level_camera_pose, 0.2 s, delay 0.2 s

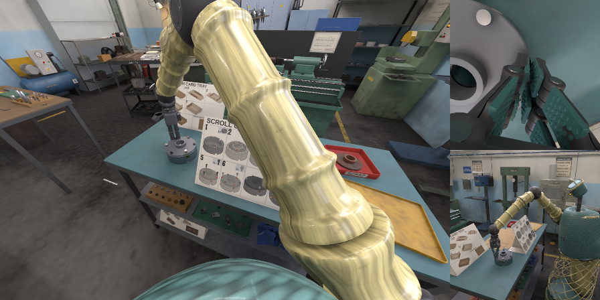R -274 470 679, -3 100 0, -30 -1 95, 4. Base. Head -20 40. Camera 554, 0 64 76, 100 0 0
R431618420497600500470499595004 B500500500 E500500

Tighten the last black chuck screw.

R431618420497600500470499595022
